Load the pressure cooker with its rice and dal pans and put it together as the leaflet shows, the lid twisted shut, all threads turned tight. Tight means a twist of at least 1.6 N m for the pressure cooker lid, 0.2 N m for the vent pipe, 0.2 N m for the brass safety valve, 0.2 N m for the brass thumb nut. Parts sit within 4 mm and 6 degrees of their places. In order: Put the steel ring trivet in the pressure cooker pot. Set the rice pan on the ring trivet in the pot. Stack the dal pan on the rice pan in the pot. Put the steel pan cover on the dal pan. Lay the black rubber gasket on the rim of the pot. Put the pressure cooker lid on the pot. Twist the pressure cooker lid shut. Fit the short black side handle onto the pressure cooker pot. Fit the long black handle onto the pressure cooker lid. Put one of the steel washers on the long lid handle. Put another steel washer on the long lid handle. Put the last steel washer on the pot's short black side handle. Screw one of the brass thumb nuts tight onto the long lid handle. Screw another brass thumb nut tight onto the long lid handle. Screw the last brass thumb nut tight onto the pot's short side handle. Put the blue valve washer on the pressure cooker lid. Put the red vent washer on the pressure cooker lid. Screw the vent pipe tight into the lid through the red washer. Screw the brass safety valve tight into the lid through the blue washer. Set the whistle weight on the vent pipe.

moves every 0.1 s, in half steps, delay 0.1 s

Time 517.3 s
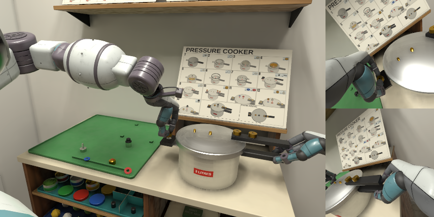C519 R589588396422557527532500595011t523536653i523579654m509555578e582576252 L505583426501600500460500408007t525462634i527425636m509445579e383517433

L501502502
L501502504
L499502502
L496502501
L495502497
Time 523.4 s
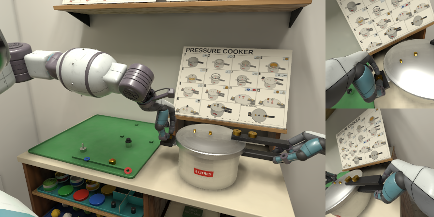C519 R589588396422557527532500595011t523536653i523579654m509555578e582576252 L505586426522597496468504405009t525463633i527422636m509445579e374527436

L496512486t500504500i499498500e486510502
L498506478t500504500i499497500e500502500
Re500500500 L509504473e519502501
L524504475e532502502
L531502506i500504499e525498500
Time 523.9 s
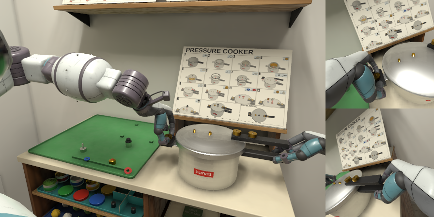C519 R589588396422557526532500595011t523536653i523580654m509555578e582577252 L507587423527596496470504405017t524467633i526415637m509445579e374528436

Re500504500 L522504537500500500500e508504500
L496502538t500499500i500500499m500501505e480504501
L473494522i500499500m500501507
L454504514m500500507
L454500521t497498499m500500505
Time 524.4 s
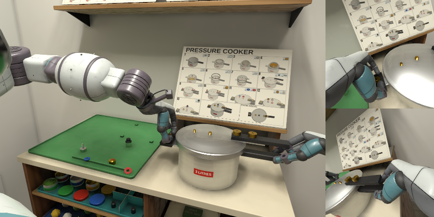C519 R589588396422557527532500595011t523536653i523580654m509555578e582577252 L507587427527596496470504405015t527468634i526418635m509446584e374528436

L461502494t497497499
L475502461e487492497
L509502458t500499500m500500502
L537500478m500500503
L549502481m500500503
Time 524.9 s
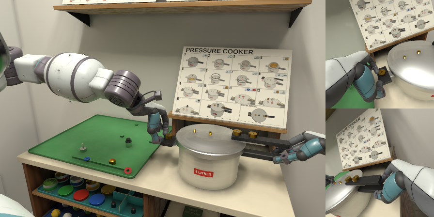C519 R589588396422557527533500595011t523536653i523580654m509555578e582577252 L503587424528596496470505405014t524465633i525415636m509446590e370528436

L545504482i500504499
L533502508i500505498e527498501
L521500538e508500500
L496498540i500501500m500500501e484500500
L470502520i500499500
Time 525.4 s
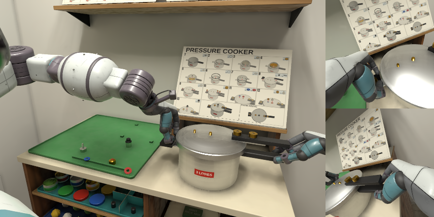C519 R589588396422557526532500595011t523536653i523580654m509555578e582576252 L510588427527596495470504405014t526467633i526419635m509446591e376528436

L457498518
L452502521i500499500
L460500496t497497498e462502498
L475500461t498497499e483492498
L509500458t499500500e521492501
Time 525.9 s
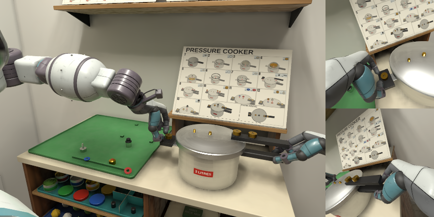C519 R589588396422557527532500595011t523536653i523580654m509555578e582576252 L500588426528596496470504405012t524465633i526418635m509446592e367529436

L537500478t500501500m500500501e544494501
L549500483t501501500e554492500
Re501504502 L543506482
L533496508i500504499
L522496537
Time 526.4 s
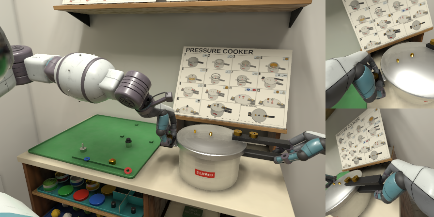C519 R590588396422557526532500595011t523536653i523580654m509555578e582577252 L509588422527596496470504405014t524465633i526417635m509446593e376527436

L494504539i500501500
L471500522
L455500518t498498500
L452500521t496497499i500499500
L460500496
